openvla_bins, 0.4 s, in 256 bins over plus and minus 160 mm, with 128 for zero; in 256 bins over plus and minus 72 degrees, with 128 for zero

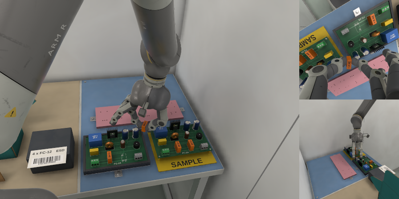R -17 81 748, -16 74 65, -93 -33 14, 8, tips 0 -17 176, 30 95 176, 0 14 178, -30 95 176. Base. Camera 633, 6 -78 -63

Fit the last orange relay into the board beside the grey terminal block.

88 173 93 131 93 99 0 128 128 128 128 128 128 128 128 128 128 128 128 128 128 128
